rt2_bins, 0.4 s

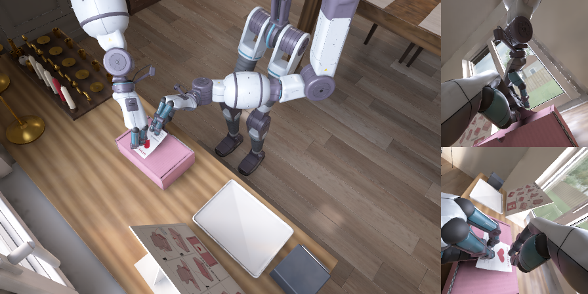R 690 11 874, 21 2 -98, 40 91 11, 0, tips 19 50 152, 31 64 154, 5 64 154. L 614 12 871, 90 12 -41, -40 -12 -91, 0, tips 20 -42 152, 29 -57 153, 6 -61 154. Camera 956 563 1720, -44 -34 -83, -68 73 6

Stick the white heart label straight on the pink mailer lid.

0 128 130 128 128 128 129 255 129 129 128 128 127 127 128 128 128 128 128 125 128 128 128 255 129 128 129 128 128 128 128 128 128
